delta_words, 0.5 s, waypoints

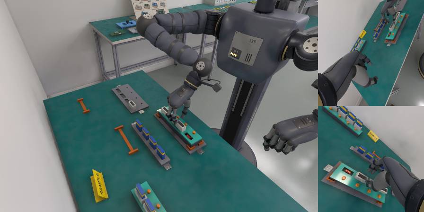R 87 554 586, -1 100 -1, -84 -1 -54, 26, tips 15 26 124, 24 67 126, 7 67 125, -10 41 59, -22 41 53. L 357 464 366, 1 100 0, 100 -1 -2, 27, tips 15 -18 124, 15 -76 125, 7 -43 74, -10 -40 66, -21 -39 59. Base. Camera 646, 1 64 77, 100 -1 0

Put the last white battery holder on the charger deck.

R left 147 down 2 away 111 tipaway 0 open 1t500499500i500500500m500500500r500499506l501499506 L left 1 away 1 tipaway 0 open 1t500500500i500500500m500500500r500500500l500500500 B500500500
